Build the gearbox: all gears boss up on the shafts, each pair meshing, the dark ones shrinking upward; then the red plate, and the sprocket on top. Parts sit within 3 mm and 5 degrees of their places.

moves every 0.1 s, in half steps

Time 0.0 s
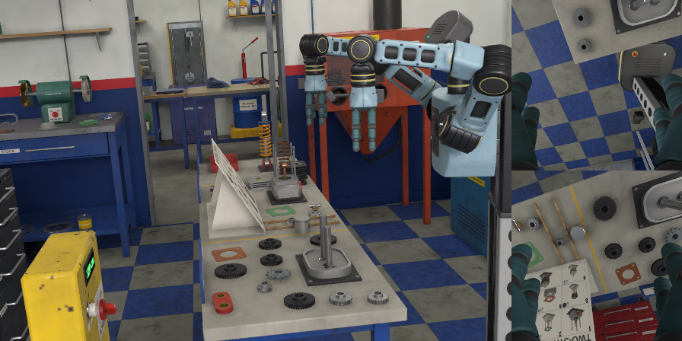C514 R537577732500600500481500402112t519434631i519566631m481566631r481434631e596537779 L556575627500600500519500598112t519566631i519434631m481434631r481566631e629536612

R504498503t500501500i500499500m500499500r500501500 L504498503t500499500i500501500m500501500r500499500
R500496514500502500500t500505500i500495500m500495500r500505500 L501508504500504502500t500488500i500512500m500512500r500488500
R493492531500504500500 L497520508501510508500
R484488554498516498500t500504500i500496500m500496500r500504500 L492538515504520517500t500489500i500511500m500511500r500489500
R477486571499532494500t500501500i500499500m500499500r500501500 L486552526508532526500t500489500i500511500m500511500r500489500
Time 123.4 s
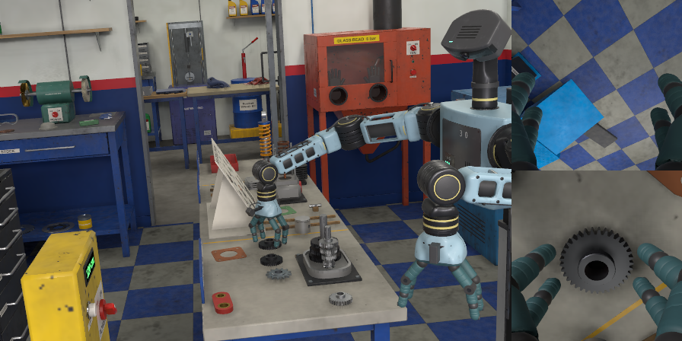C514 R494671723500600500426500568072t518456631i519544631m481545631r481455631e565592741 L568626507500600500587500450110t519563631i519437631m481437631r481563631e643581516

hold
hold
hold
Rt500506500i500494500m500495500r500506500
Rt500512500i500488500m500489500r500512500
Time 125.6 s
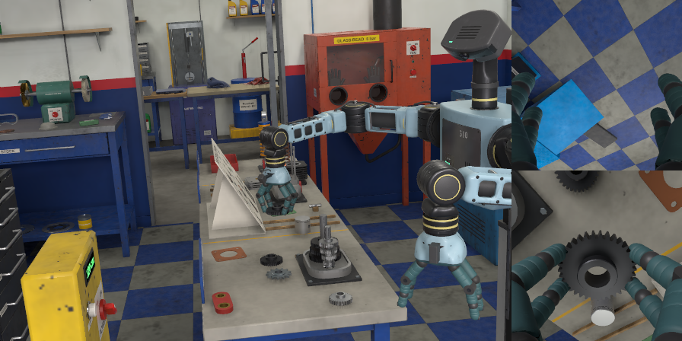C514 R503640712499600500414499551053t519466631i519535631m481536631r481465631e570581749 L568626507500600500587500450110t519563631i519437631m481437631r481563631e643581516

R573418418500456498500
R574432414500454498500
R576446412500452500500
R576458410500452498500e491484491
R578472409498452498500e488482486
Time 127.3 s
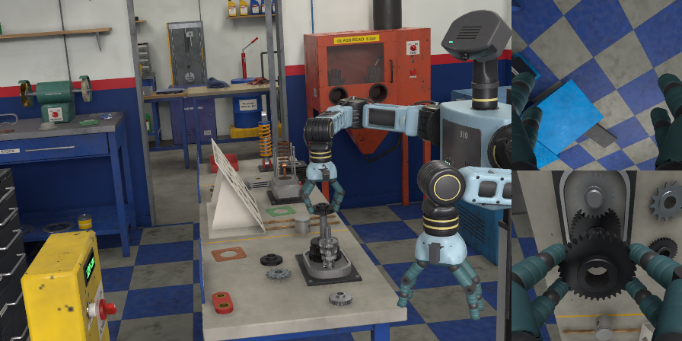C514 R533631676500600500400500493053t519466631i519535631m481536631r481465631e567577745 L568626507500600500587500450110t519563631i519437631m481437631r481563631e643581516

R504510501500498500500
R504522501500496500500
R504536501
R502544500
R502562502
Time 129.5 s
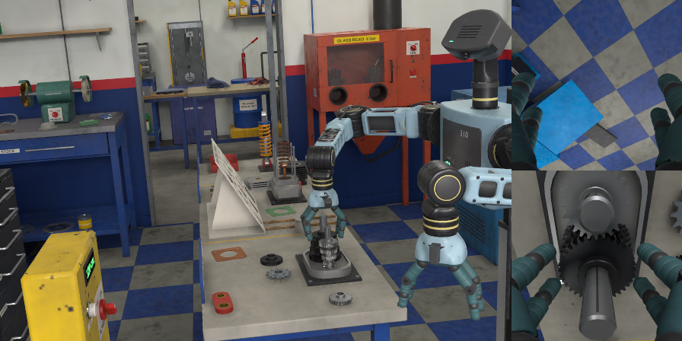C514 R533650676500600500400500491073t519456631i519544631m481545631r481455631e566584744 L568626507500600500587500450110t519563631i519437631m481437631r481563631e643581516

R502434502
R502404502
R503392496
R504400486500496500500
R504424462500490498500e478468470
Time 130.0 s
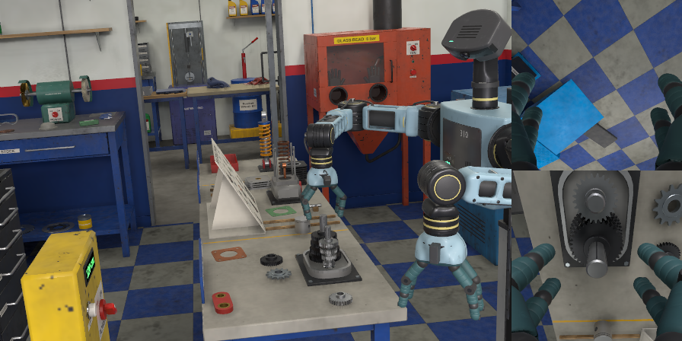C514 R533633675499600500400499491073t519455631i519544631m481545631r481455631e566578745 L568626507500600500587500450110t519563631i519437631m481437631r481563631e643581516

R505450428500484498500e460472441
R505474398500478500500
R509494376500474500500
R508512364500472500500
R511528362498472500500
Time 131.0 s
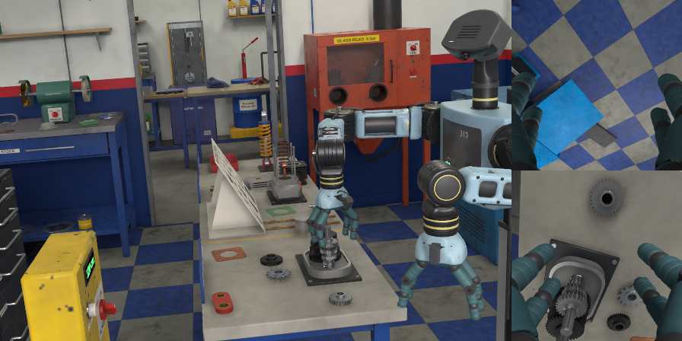C514 R535639629501600501408501460073t519455631i519544631m481545631r481455631e551580703 L568626507500600500587500450110t519563631i519437631m481437631r481563631e643581516

R506612420498480502500
R504608444496486501500
R503594468
R502566486498496502500
R502540498
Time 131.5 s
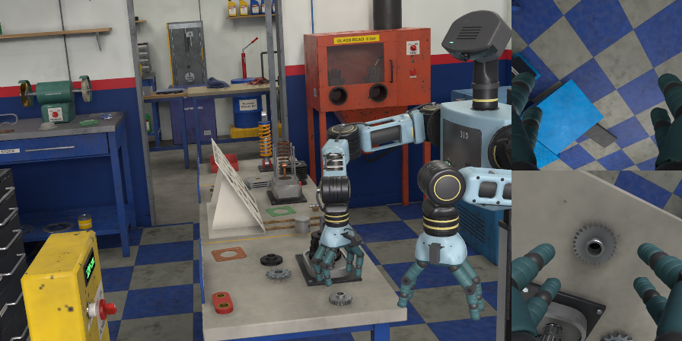C514 R536657617501600500413501452073t519455631i519544631m481545631r481455631e552589691 L568626507500600500587500450110t519563631i519437631m481437631r481563631e643581516

hold
R502506502
hold
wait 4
R501498504
hold
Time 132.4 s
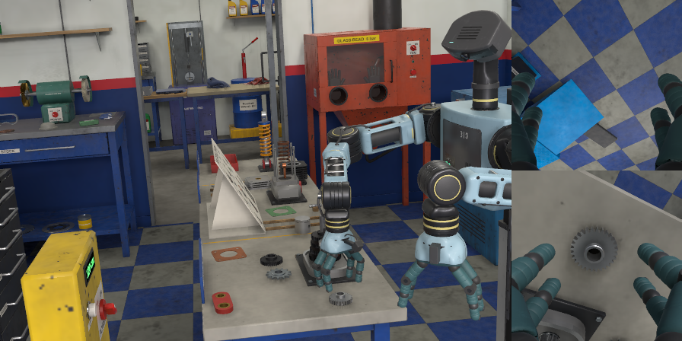C514 R536661617500600500413500451073t519455631i519544631m481545631r481455631e552591691 L568626507500600500587500450110t519563631i519437631m481437631r481563631e643581516

hold
hold
R503508505t499505500i500496500m500496500r500505500
R505520507
R505528507t500505500i500496500m500496500
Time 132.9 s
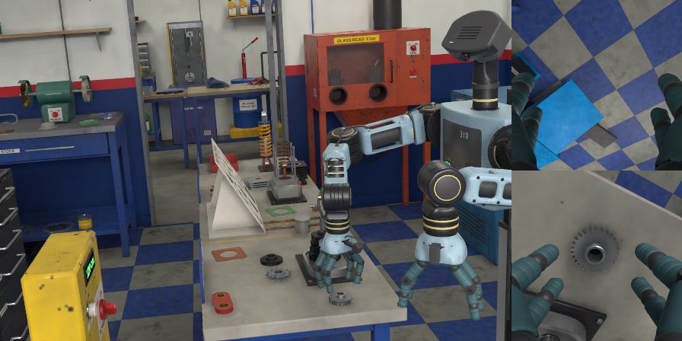C514 R536662617500600500413500451067t518459631i519542631m481543631r481458631e552591691 L568626507500600500587500450110t519563631i519437631m481437631r481563631e643581516

R503532507t500505500i500496500m500496500r500505500
R501534504i500496500m500496500
R502536502t500501500i500498500m500498500r500502500
R502536502t500506499i500491499m500491499r500509499e505514493
R502534502t500502500i500497500m500497500r500503500e505512493
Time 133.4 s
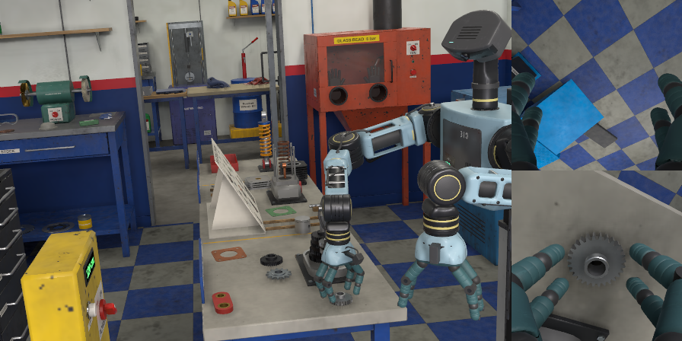C514 R536669618500600500413500451057t518464631i519537631m481538631r481464631e553595690 L568626507500600500587500450110t519563631i519437631m481437631r481563631e643581516

R502524502t500499500i500499500m500499500r500499500e505508497
R502514502i500502500r500497500e503506494
Ri500502500
hold
Rm500501500
R502500502i500502500
Rt500512500i500488500m500488500r500512500
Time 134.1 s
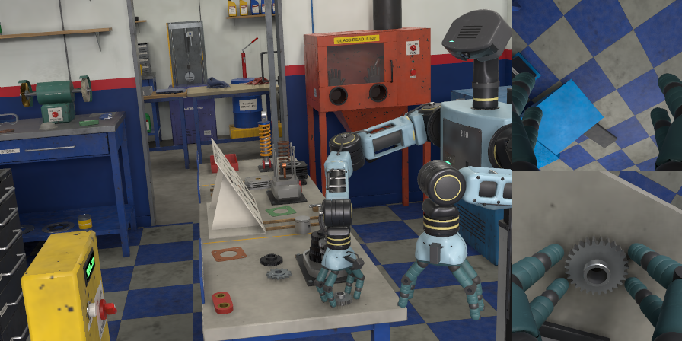C514 R536672618500600500413500451057t518463631i519536631m481536631r481464631e554596690 L568626507500600500587500450110t519563631i519437631m481437631r481563631e643581516

hold
Rt500512500i500488500m500488500r500512500
Rt500499500i500495500m500487500r500512500
Rt500504499i500492498m500493498r500506498
Rt500510498i500485496m500485496r500513496
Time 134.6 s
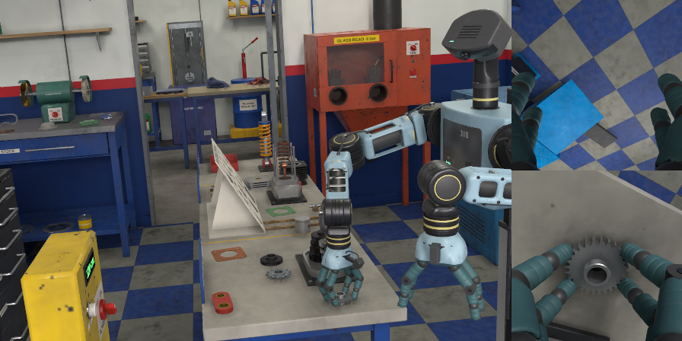C514 R536672618500600500413500451040t519472631i519528631m481527632r481473632e554595690 L568626507500600500587500450110t519563631i519437631m481437631r481563631e643581516

Rt500515496i500479493m500480493r500520493
hold
R502492502
R502474502
R501448504
R501418508
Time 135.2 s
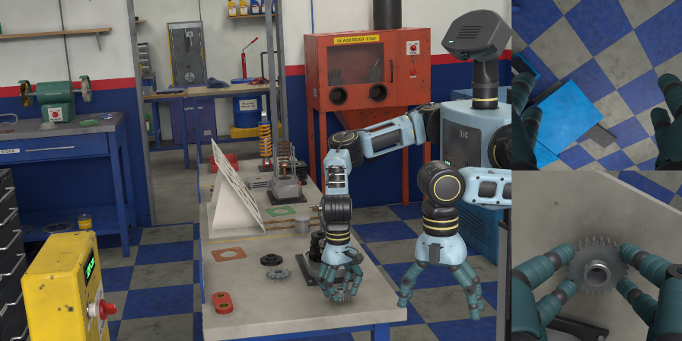C514 R536668618500600500413500451037t519473631i519527631m481526631r481474631e553594690 L567626507500600500587500450110t519563631i519437631m481437631r481563631e643581516

R501392518498504500500
R501376531500506500500e488440539
R499370546500508500500e490432553
R499372563500512500500
R499380577500514500500
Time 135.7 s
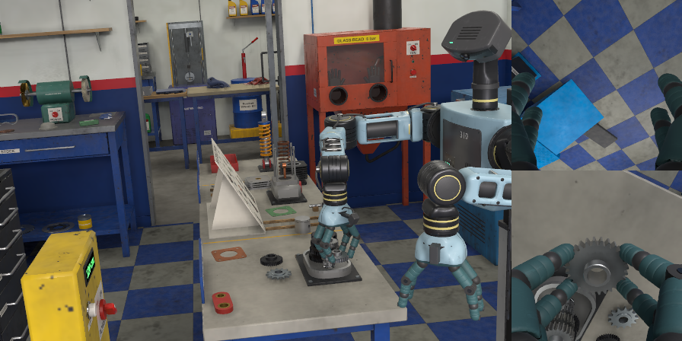C514 R536644625499600499410499456037t519473631i519527631m481526631r481474631e551583700 L568626507500600500587500450110t519563631i519437631m481437631r481563631e643582516

R498390593500518498500
R498406607500520498500
R498424621502524498500
R497450627502524498500e528480609
R497478627502524500500e535490606
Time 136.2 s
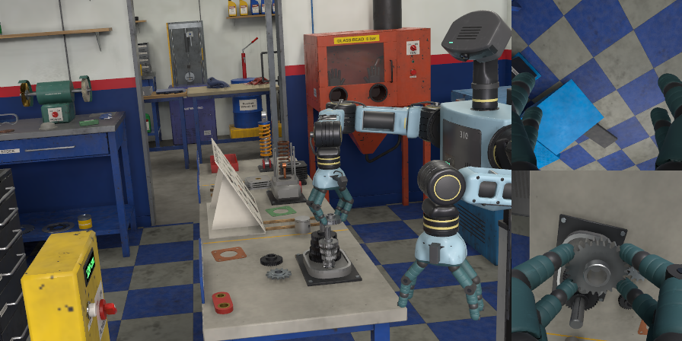C514 R535628647500600499405499469037t519473631i519527631m481526631r481474631e554575720 L568626507500600500587500450110t519563631i519437631m481437631r481563631e643581516

R497502613502520500500e535502592
R499520589502514498500e530508569
R499522559
hold
R502506514500502500500
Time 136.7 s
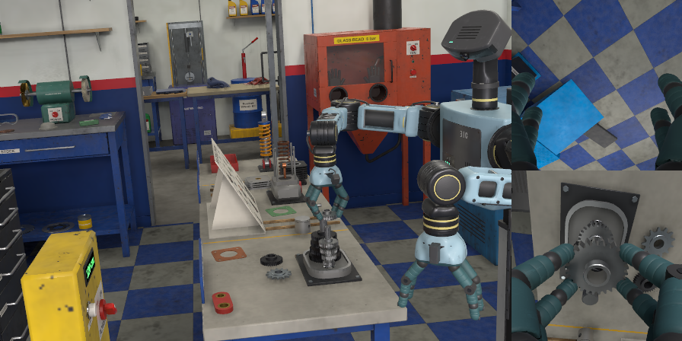C514 R534631661500600500403500477037t519473631i519527631m481526631r481474631e559576734 L568626507500600500587500450110t519563631i519437631m481437631r481563631e643581516

hold
hold
R502498502
R502500502
R502512500500498500500
R504526501
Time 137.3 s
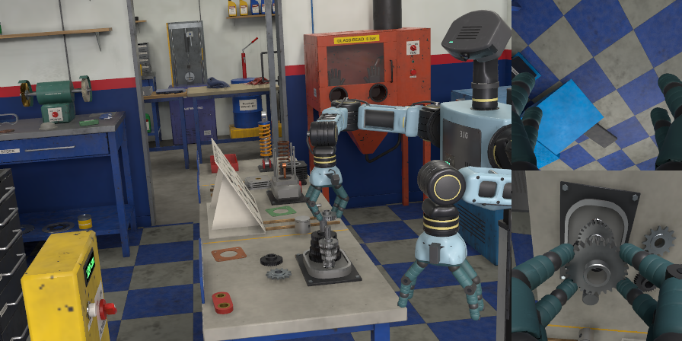C514 R534631662500600500403500477037t519473631i519527631m481526631r481474631e560576734 L568626507500600500587500450110t519563631i519437631m481437631r481563631e643581516

R504536501
R504540503
R502542502
R502544502
R502544502
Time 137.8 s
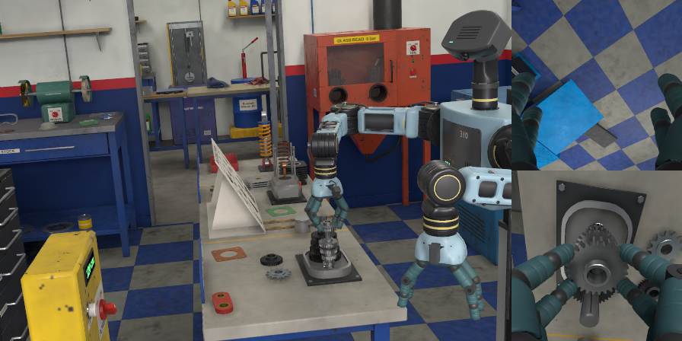C514 R534640662500600500403500476037t519474631i519527631m481526631r481474631e559580734 L568626507500600500587500450110t519563631i519437631m481437631r481563631e643581516

R502540500
R502526500
hold
hold
R502500502
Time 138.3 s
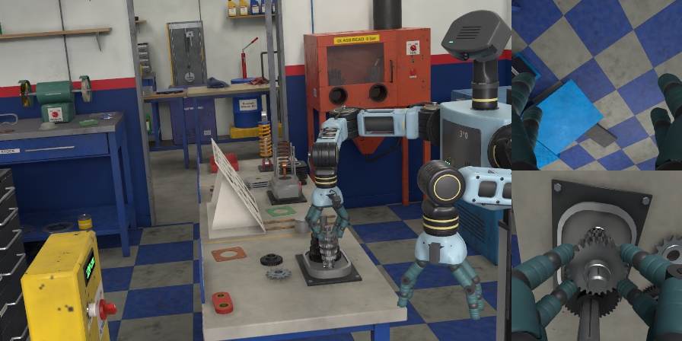C514 R534645662500600500403500476037t519474631i519527631m481526631r481474631e559582734 L568626507500600500587500450110t519563631i519437631m481437631r481563631e643581516

hold
hold
R502500500t500506499i500490498m500490498r500510498
R502502500t500501500i500499500m500501500r500499500
Rt500498500i500502500m500502500r500498500
R502498502t500496500i500504500m500504500r500496500
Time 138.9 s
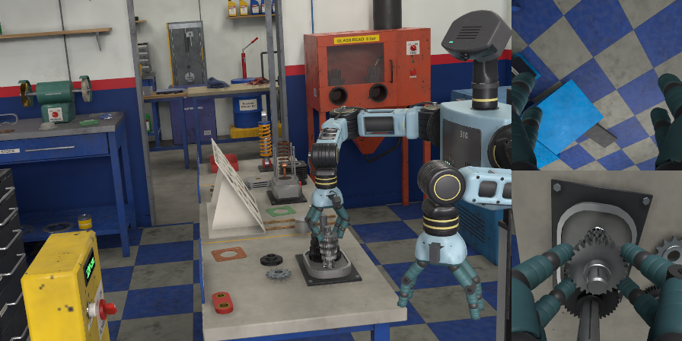C514 R534646662500600500403500476042t519472631i519529631m481529631r481471631e559583734 L568626507500600500587500450110t519563631i519437631m481437631r481563631e643581516

R502496502t500490500i500510500m500510500r500490500
R502490502t500486500i500514500m500515500r500485500
R502472502t499490500i500510500m500511500r500489500
R502448502i500505500m500505500r500495500
R502420502e502466502
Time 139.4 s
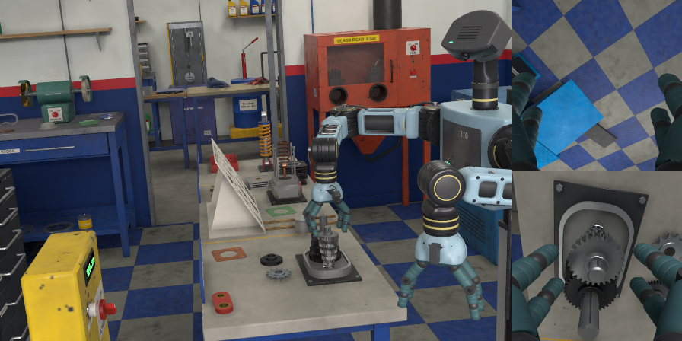C514 R534640662500600500403500476066t518459631i519541631m481541632r481459631e559581734 L568626507500600500587500450110t519563631i519437631m481437631r481563631e643581516

R497404506500502500500e502458500
R481412517500510500500
R459432532500518500500
R429458552500530498500
R405476569500538500500
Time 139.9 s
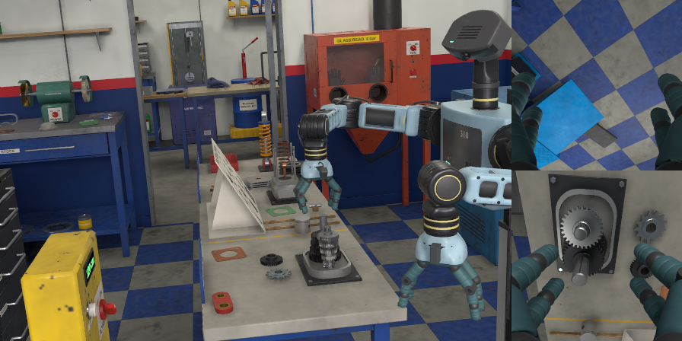C514 R527626667500600500401500487067t518458631i519541631m481541632r481459631e560575736 L568626507500600500587500450110t519563631i519437631m481437631r481563631e643581516

R389496578500542500500
R385516582500544500500
R389540580502544500500
R395564577502542502500
R409588569502536502500e489526480
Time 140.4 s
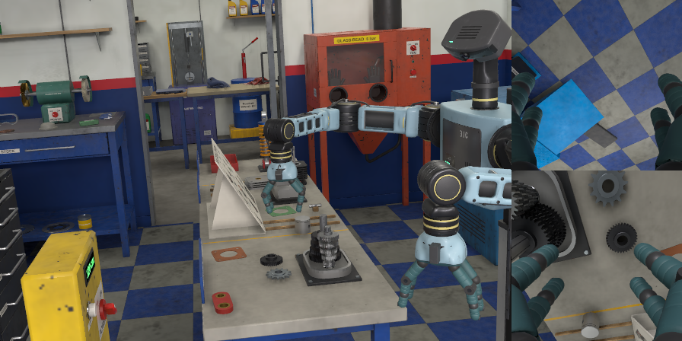C514 R504632682501600499401501517067t518458631i519541631m481541632r481459631e560578735 L568626507500600500587500450110t519563631i519437631m481437631r481563631e643581516

R425610557502532502500
R443624542501524504500
R463632531501518504500
R479616517
R492592511
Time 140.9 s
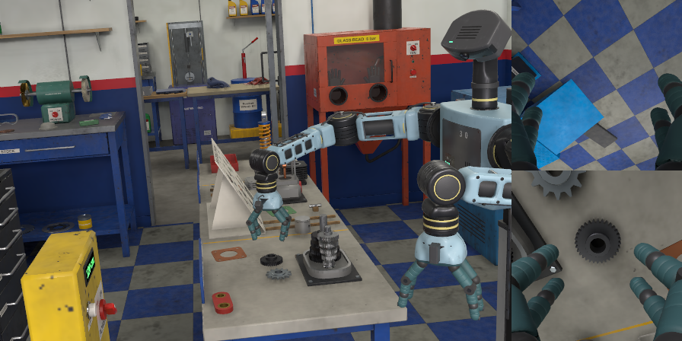C514 R494655689501600500405501531067t518458631i519541631m481541632r481459631e558586731 L568626507500600500587500450110t519563631i519437631m481437631r481563631e643581516

R499558504
hold
hold
hold
hold
hold
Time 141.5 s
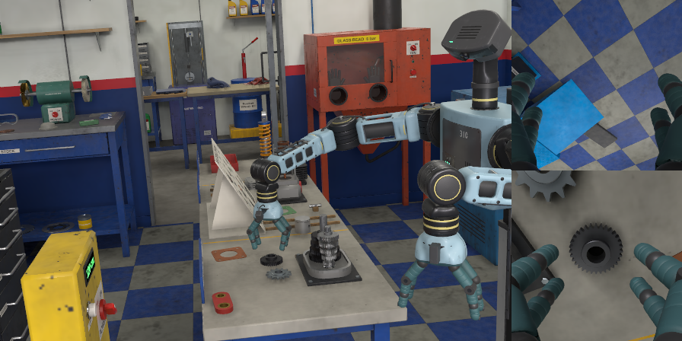C514 R494661689500600500405500531067t518458631i519541631m481541632r481459631e558589730 L568626507500600500587500450110t519563631i519437631m481437631r481563631e643581516

R502514502500502500500
R503532505
R503546505
R503552505
R502548502
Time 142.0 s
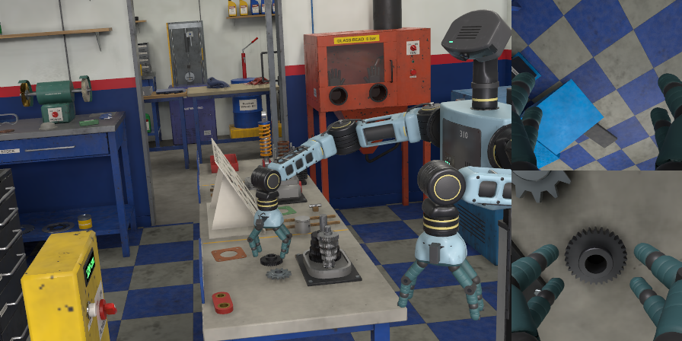C514 R494668690500600500405500532067t518458631i519541631m481541632r481459631e558592729 L568626507500600500587500450110t519563631i519437631m481437631r481563631e643581516

R502540502
R502526502
hold
R504504501
hold
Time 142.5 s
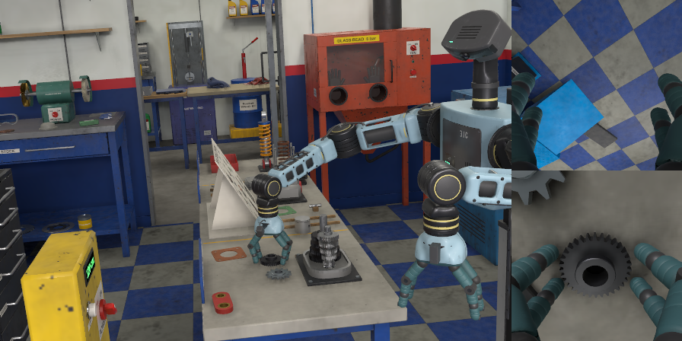C514 R494672690500600500405500532067t518458631i519541631m481541632r481459631e557595727 L568626507500600500587500450110t519563631i519437631m481437631r481563631e643581516

hold
Rm500500499
Rt500512500i500489500m500489500r500512500
hold
Rt500512500i500489500m500488500r500512500
Rt500502500i500488500m500488500r500512500
Rt500503499i500496499m500495499r500504499
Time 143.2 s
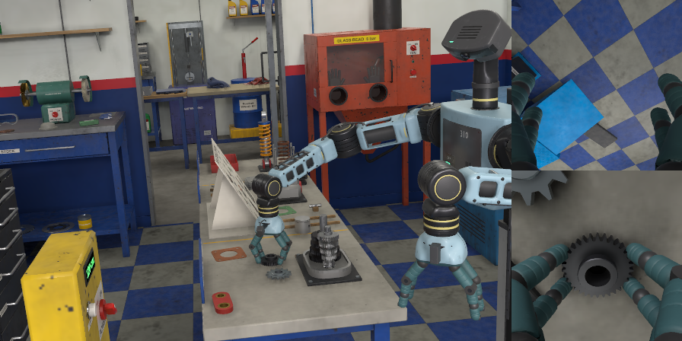C514 R494672689500600500405500532049t518468631i519533632m481533632r481468632e557595727 L568626507500600500587500450110t519563631i519437631m481437631r481563631e643581516

Rt500508498i500488497m500488497r500512497
Rt500514497i500482495m500481495r500520495
Rt500514497i500480495m500479495r500521495
R502490502e496490497
R502472502
R502442502
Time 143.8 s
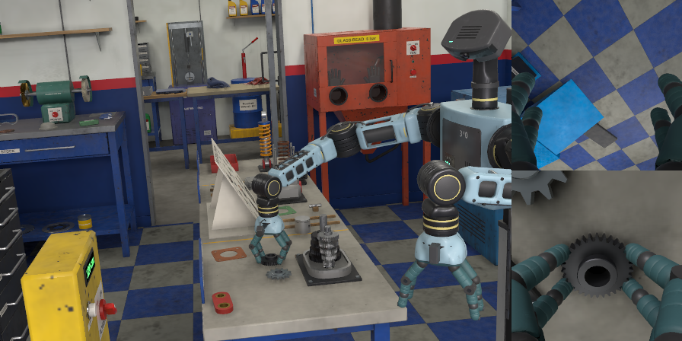C514 R494672690500600500405500532047t519469631i519532631m481532631r481469631e557593727 L568626507500600500587500450110t519563631i519437631m481437631r481563631e643581516

R504410501500498500500
R510382500500496500500
R519364495500492500500
R529356492500488500500e510440530
R544356488500482500500
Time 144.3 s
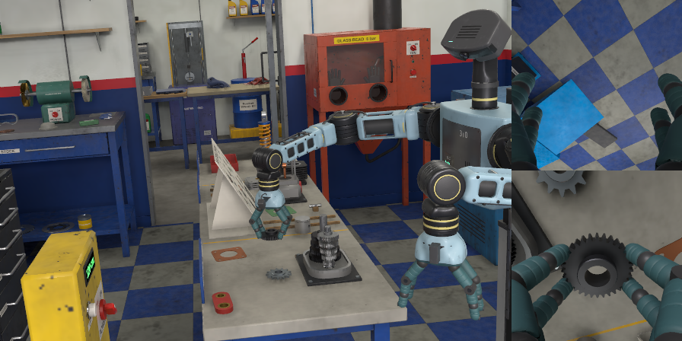C514 R496649689499600500404499529047t519469631i519532631m481532631r481469631e559584733 L568626507500600500587500450110t519563631i519437631m481437631r481563631e643581516

R563366481500476498500
R585380474500468498500
R602406467500460498500
R617434463500454498500
R621468462500452498500e524490532
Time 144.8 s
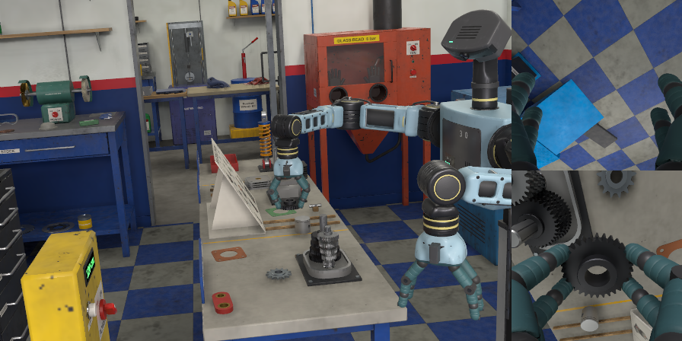C514 R513628683499600500400499506047t519469631i519532631m481532631r481469631e564576741 L568626507500600500587500450110t519563631i519437631m481437631r481563631e643581516

R617496463498454498500e522496530
R602516469498462498500e517502523
R581526476498474498500
R555526484
R531516493500492498500
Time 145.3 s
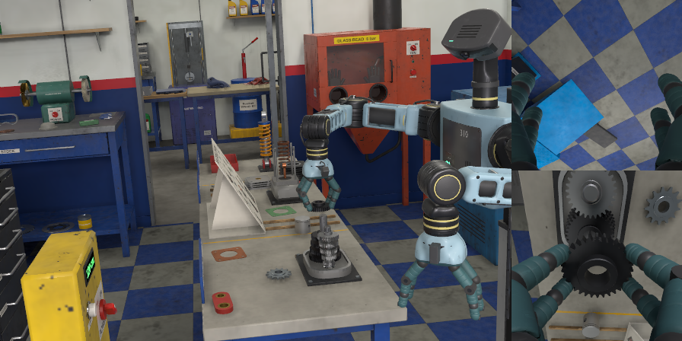C514 R531630677499600500401499483047t519469631i519532631m481532631r481469631e567577745 L568626507500600500587500450110t519563631i519437631m481437631r481563631e643581516

hold
hold
hold
hold
R502510500
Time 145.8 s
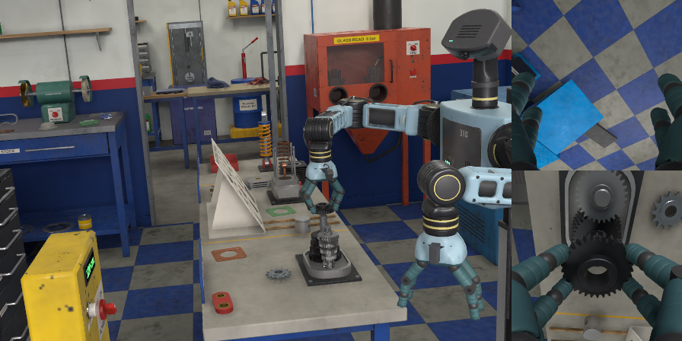C514 R533631677500600500402500481047t519469631i519532631m481532631r481469631e567577745 L568626507500600500587500450110t519563631i519437631m481437631r481563631e643581516

R504522499
R504530501
R504534501
R502544502
R502554500
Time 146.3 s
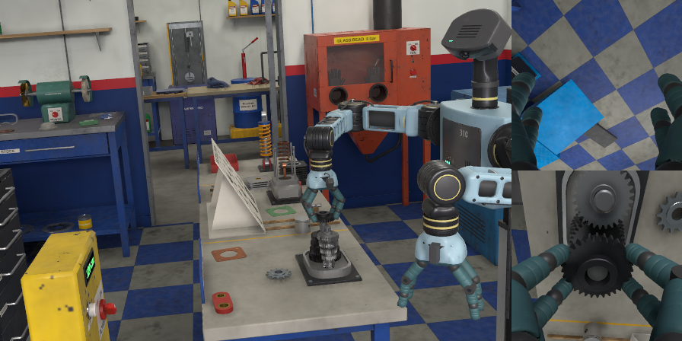C514 R533638676500600500402500481047t519469631i519532631m481532631r481469631e567579745 L568626507500600500587500450110t519563631i519437631m481437631r481563631e643581516

R502554500
R502544500
R502528500
hold
hold
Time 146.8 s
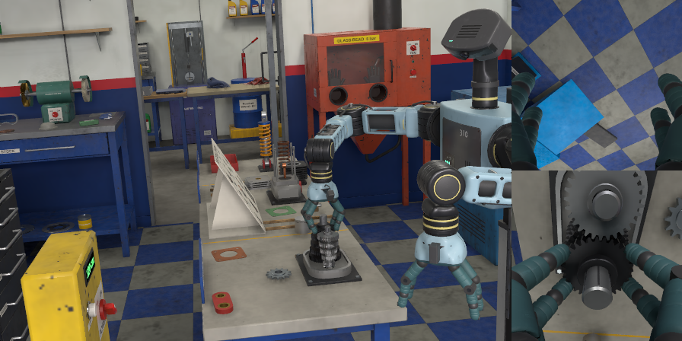C514 R533646676500600500402500481047t519469631i519532631m481532631r481469631e567582745 L568626507500600500587500450110t519563631i519437631m481437631r481563631e643581516

hold
hold
R502500500t500510499i501485497m501484497r501515497 L502496500
Rt500503499i500495499m500495499r500505499 L502494500
R502500500t500499500i500501500m500501500r500499500
Rt500497500i500503500m500503500r500497500
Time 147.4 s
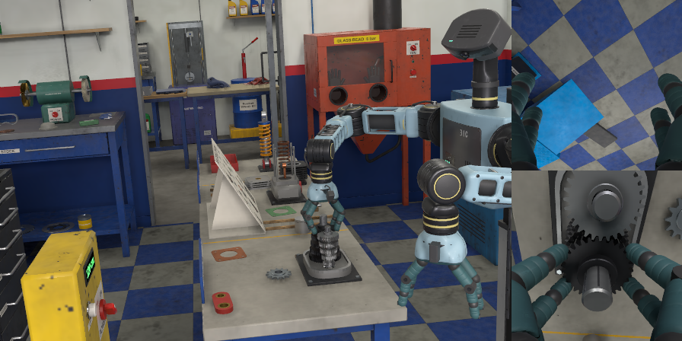C514 R533646676500600500402500481050t519468631i519534631m481534631r481467631e567583745 L568625507500600500587500450110t519563631i519437631m481437631r481563631e643581516

R502496500t500495500i500505500m500505500r500495500 L502496502
R502492500t500491500i500509500m500509500r500490500
R502474502i500507500r500492500
R502454502t500496500i500504500m500504500r500495500
R502424502r500499500e502468500
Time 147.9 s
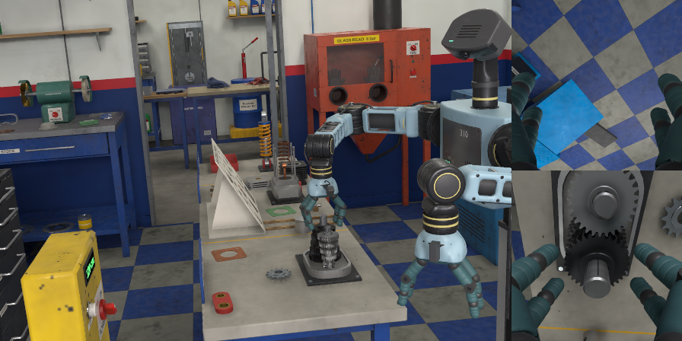C514 R533641676500600500402500481066t519459631i519541631m481542631r481459631e567582745 L567625507500600500587500450110t519563631i519437631m481437631r481563631e643581516

R503400505
R507388509
R510394516
R515426524
R516462531
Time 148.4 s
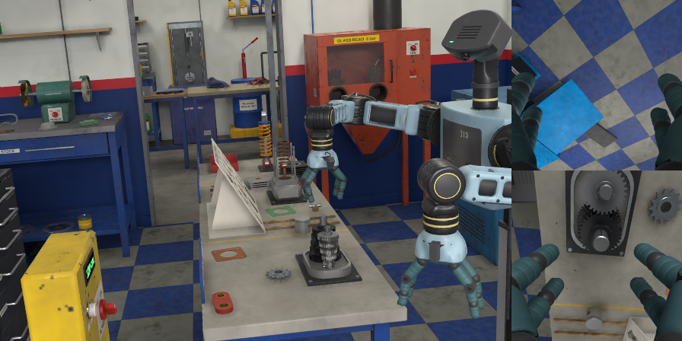C514 R535622679500600500402500481066t519459631i519541631m481542631r481459631e568575747 L568625507500600500587500450110t519563631i519437631m481437631r481563631e643581516

R514500528
R511522524
R508526515
hold
hold
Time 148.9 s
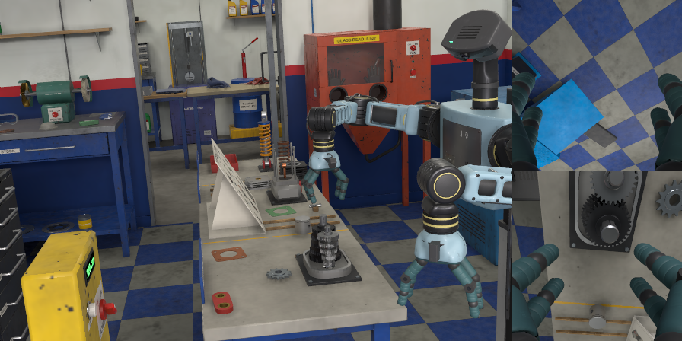C514 R536625682500600500402500481066t519459631i519541631m481542631r481459631e571576750 L567625507500600500587500450110t519563631i519437631m481437631r481563631e643581516

hold
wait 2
B500500495
B500500485
B500500474
B500500464
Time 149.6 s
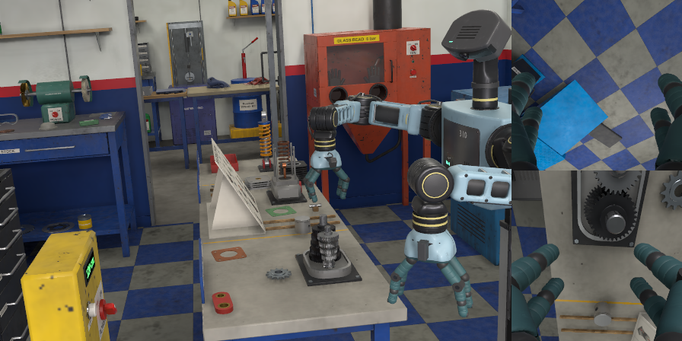C514 R537625685500600500401500484066t519459631i519541631m481542631r481459631e576576753 L564625509500600500585500448110t519563631i519437631m481437631r481563631e637581517

B500499455
B500499446
B500499438
B500500432
B500500428
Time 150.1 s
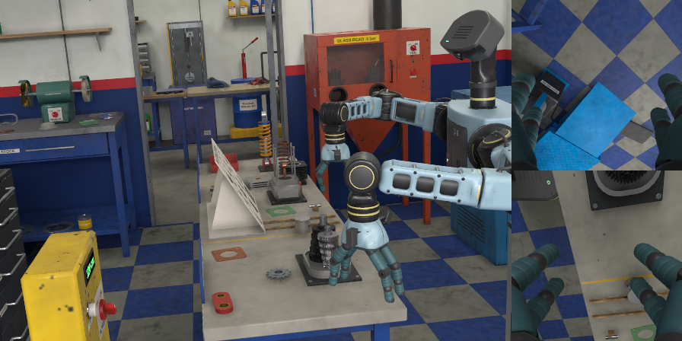C514 R547625707500600500400500504066t519459631i519541631m481542631r481459631e600576766 L538625529500600500573500432110t519563631i519437631m481437631r481563631e610581522

B500499424
B500499421
L504498503 B500499421
B500499422
B501499425
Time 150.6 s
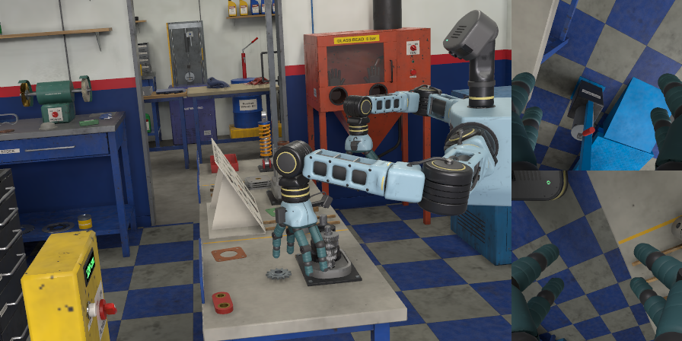C514 R571625736500600500406500535066t519459631i519541631m481542631r481459631e637576775 L506625571500600500548500412110t519563631i519437631m481437631r481563631e576581539

B500500428
B500500433
B500500440
B500499448
B500499457
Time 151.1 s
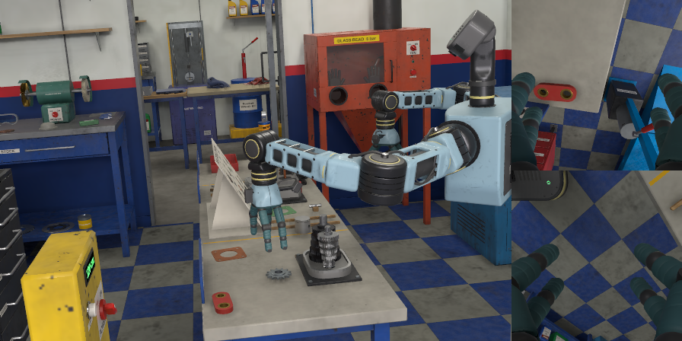C514 R595625752500600500418500557066t519459631i519541631m481542631r481459631e668576774 L492625607500600500525500403110t519563631i519437631m481437631r481563631e552581560

B500500466
B500500476
B500500487
hold
hold
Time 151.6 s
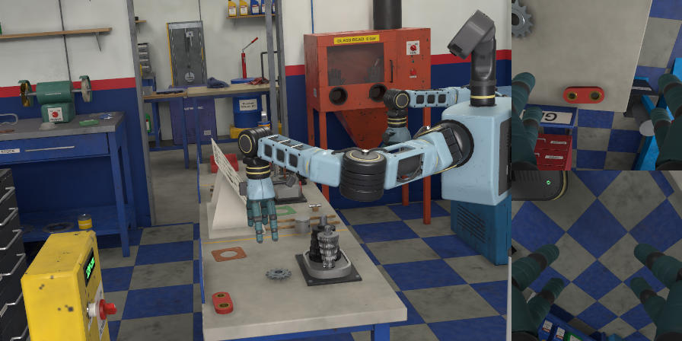C514 R603625756500600500422500563066t519459631i519541631m481542631r481459631e678576772 L490625619500600500517500402110t519563631i519437631m481437631r481563631e545581567

hold
hold
hold
L481500503
L459502506
L426514511
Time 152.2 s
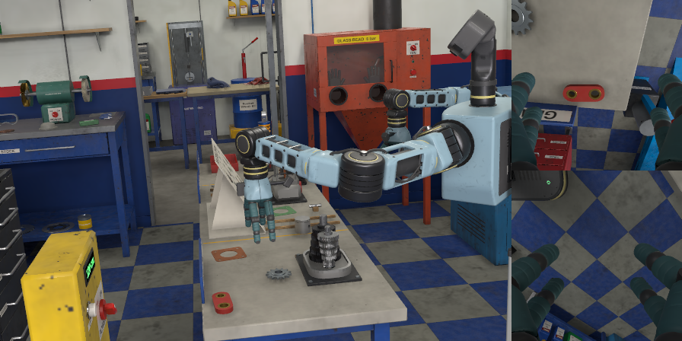C514 R603625756500600500422500563066t519459631i519541631m481542631r481459631e678576772 L487625619501600500518500402110t519563631i519437631m481437631r481563631e543582569

L405528514
L397550515
L401570513
L417590512
L436606509
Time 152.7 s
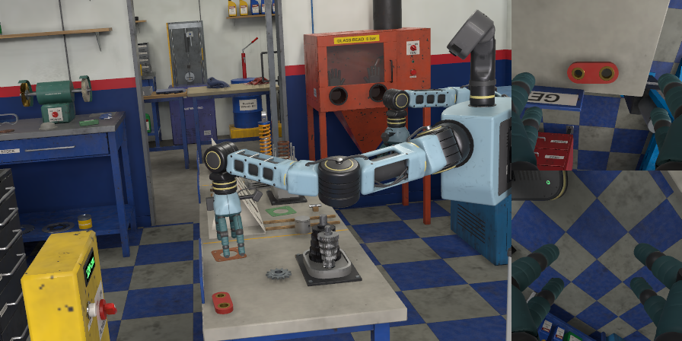C514 R603625756500600500422500563066t519459631i519541631m481542631r481459631e678576772 L468636622502600501518500402110t519563631i519437631m481437631r481563631e534589585

L455616505
L471620504
L484604502
L492582501499500504500
L498550500
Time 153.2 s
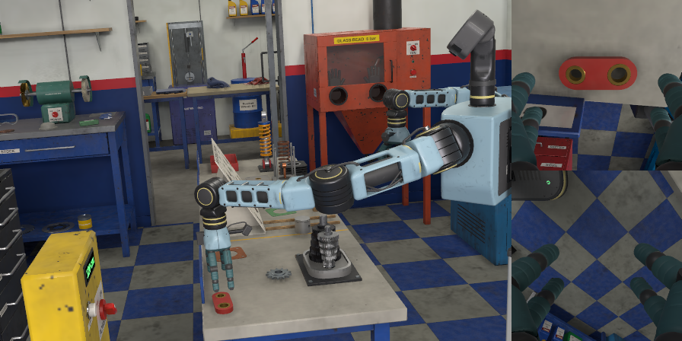C514 R603625756500600500422500563066t519459631i519541631m481542631r481459631e678576772 L461656623501600500517500402110t519563631i519437631m481437631r481563631e532596595

hold
hold
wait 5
L504496501
hold
hold
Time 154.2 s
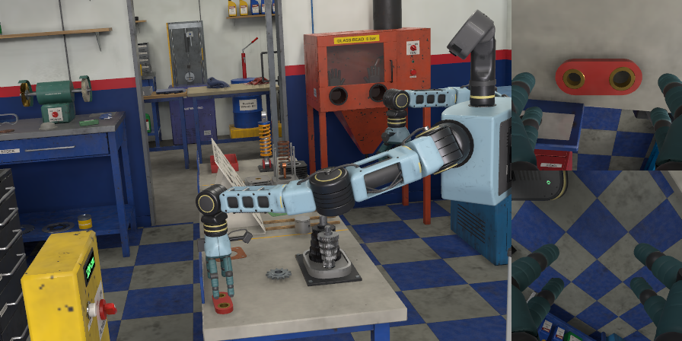C514 R603625756500600500422500563066t519459631i519541631m481542631r481459631e678576772 L461661623500600500518500402110t519563631i519437631m481437631r481563631e532597595

hold
L502514498
L503530496500498500500
L503546496
L503552496
L502548498500498502500
